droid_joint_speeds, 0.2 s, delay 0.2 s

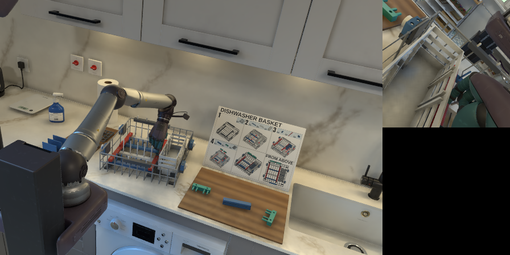R joints -7 71 -37 45 22 106 151, 593 -93 58, 0 5 -100, -99 -14 0, 21, tips 14 22 124, 14 71 125, 7 45 63, -10 43 56, -22 42 51. Torso joints 784. Base. Camera -634 -571 900, 85 23 -47, 33 -94 13

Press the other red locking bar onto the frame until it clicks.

[0.01, 0.06, 0.01, -0.03, 0.00, -0.03, 0.00, 0.94, 0.000, 0.000, 0.000, 0.000, 0.000, 0.000, 0.000, 0.000, 0.000, 0.000, 0.000, 0.000, 0.000, 0.000, 0.000, -0.001, 0.000, 0.000, 0.00]
